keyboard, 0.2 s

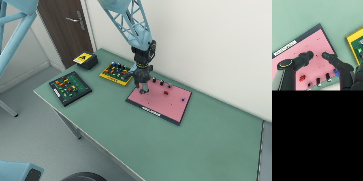R 25 594 539, -4 100 5, -45 -6 89, 23, tips 0 -24 175, 30 125 157, 0 22 178, -30 124 157. Camera 674, 1 75 66, 100 -1 0

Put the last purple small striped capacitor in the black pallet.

> d64 s9 e10
